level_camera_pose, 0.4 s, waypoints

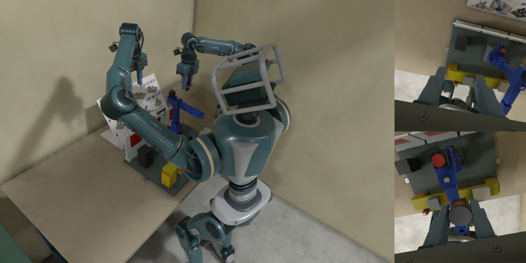R 4 605 1020, 0 100 0, 57 0 82, 31. L -209 542 893, 0 100 -1, 59 1 80, 44. Base. Camera 1029, 6 65 75, 100 -9 0
R501651505500600500557500582031 L448635473500600499559501580044 B500500500

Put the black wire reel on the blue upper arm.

R491659506500600501559500581027
